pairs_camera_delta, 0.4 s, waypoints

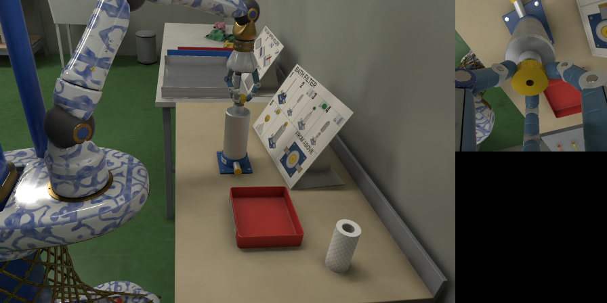R 38 -167 1097, -5 85 53, 68 42 -60, 34, tips 0 -27 145, 20 13 146, -21 14 146. Base. Camera 691, 6 -84 -54

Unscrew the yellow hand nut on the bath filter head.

position x=-3 y=-1 z=+0 rotation rx=+3.0 ry=-46.8 rz=-29.1 grip=-15 thumb thumb_x=+0 thumb_y=+29 thumb_z=-15 index index_x=-35 index_y=-22 index_z=-26 middle middle_x=+34 middle_y=-22 middle_z=-25 | base forward=+0 left=+0 turn_left=+0.0
